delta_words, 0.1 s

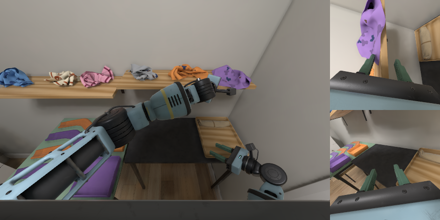R 252 515 278, -65 34 67, 72 1 69, 50. L 247 286 486, 55 38 74, -23 93 -29, 55. Base. Head 0 42. Camera 679, 0 67 74, 100 0 0

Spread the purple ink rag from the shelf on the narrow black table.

L down 2 B500500500
